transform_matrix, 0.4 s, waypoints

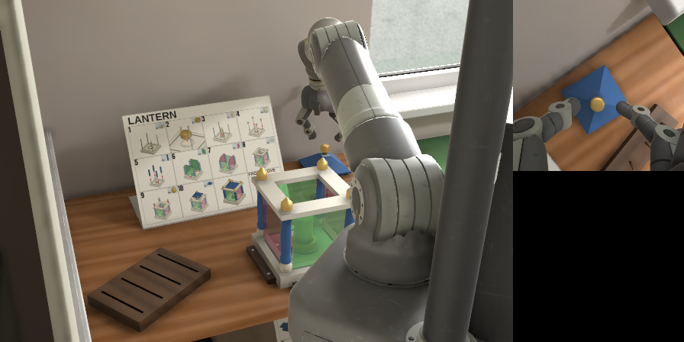R 495 -712 113, 3 -33 -94, -98 -21 4, 51, tips 0 -39 176, 30 125 157, 0 36 178, -30 122 160. Base. Camera -166 780 793, 46 -77 -44, -86 -51 -1
matrix: 0.210 -0.977 0.035 0.495 -0.919 -0.209 -0.333 -0.712 0.333 0.038 -0.942 0.113; gripper: 0.051; thumb: 0.000 -0.039 0.176; index: 0.030 0.125 0.157; middle: 0.000 0.036 0.178; ring: -0.030 0.122 0.160
base: 0.000 0.000 0.000

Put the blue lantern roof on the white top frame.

matrix: 0.209 -0.977 0.036 0.496 -0.917 -0.209 -0.340 -0.712 0.340 0.037 -0.940 0.112; gripper: 0.050; thumb: 0.000 -0.036 0.176; middle: 0.000 0.034 0.178; ring: -0.030 0.126 0.156
